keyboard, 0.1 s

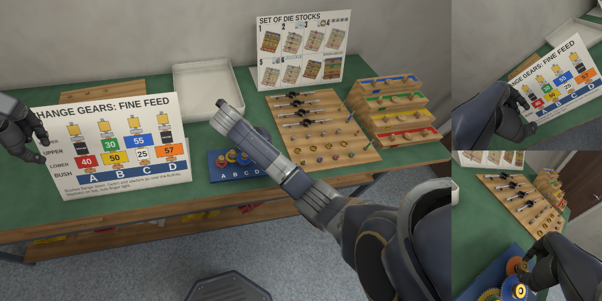R 99 619 448, 0 100 0, 91 0 40, 7, tips 15 31 124, 16 61 125, 7 45 62, -10 43 56, -22 42 51. L -346 335 241, 0 100 0, 25 0 -97, 14, tips 15 -27 124, 15 -67 126, 7 -44 74, -10 -40 66, -21 -39 59. Base. Head -14 54. Camera 682, 0 81 58, 100 0 0

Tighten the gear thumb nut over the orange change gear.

R> a1 e2 x7 L> x1
